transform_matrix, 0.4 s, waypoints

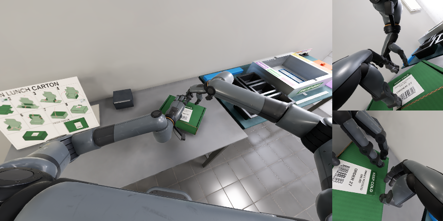R 630 -80 913, 1 0 -100, 56 83 1, 31, tips 17 23 124, 26 71 125, 6 71 125, -15 72 121. L 547 -20 929, 65 -21 -73, -69 23 -68, 95, tips 18 8 122, 29 -102 125, 6 -105 124, -18 -105 121. Base. Head 8 52. Camera 124 11 1445, 61 9 -79, 14 -99 0
right matrix: -0.830 0.558 0.008 0.630 0.558 0.830 0.001 -0.080 -0.006 0.005 -1.000 0.913; gripper: 0.031; thumb: 0.017 0.023 0.124; index: 0.026 0.071 0.125; middle: 0.006 0.071 0.125; ring: -0.015 0.072 0.121
left matrix: -0.313 -0.695 0.647 0.547 -0.950 0.229 -0.214 -0.020 0.000 -0.682 -0.732 0.929; gripper: 0.095; thumb: 0.018 0.008 0.122; index: 0.029 -0.102 0.125; middle: 0.006 -0.105 0.124; ring: -0.018 -0.105 0.121
base: 0.000 0.000 0.000
head: 0.141 0.909

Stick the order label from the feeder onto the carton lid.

right matrix: -0.830 0.558 0.007 0.630 0.558 0.830 0.001 -0.080 -0.005 0.005 -1.000 0.912; middle: 0.006 0.071 0.124
left matrix: -0.314 -0.692 0.650 0.547 -0.949 0.229 -0.215 -0.020 0.000 -0.685 -0.729 0.929; gripper: 0.096; thumb: 0.017 0.010 0.122; index: 0.029 -0.105 0.124; ring: -0.017 -0.105 0.121
